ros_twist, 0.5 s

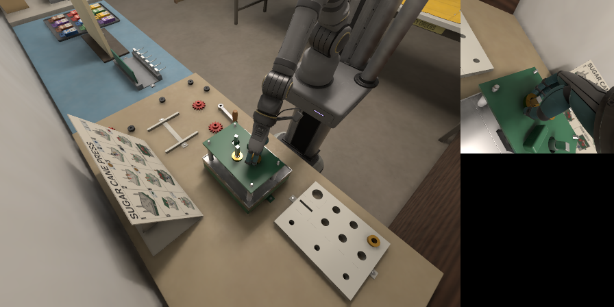R 513 94 176, 0 0 -100, 97 26 0, 26, tips 13 17 104, 18 56 105, 3 55 105. Base. Camera 805 285 718, -38 -40 -83, -71 70 -1

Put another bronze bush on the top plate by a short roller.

twist: {linear: {x: -0.001, y: 0.001, z: -0.006}, angular: {x: 0.00, y: 0.00, z: 0.00}}
gripper: {position: 0.010}
thumb: {thumb_x: -0.001, thumb_y: 0.014, thumb_z: -0.005}
index: {index_x: 0.000, index_y: -0.009, index_z: -0.003}
middle: {middle_x: 0.000, middle_y: -0.008, middle_z: -0.004}
cmd_vel: {linear: {x: 0.000, y: 0.000}, angular: {z: 0.000}}
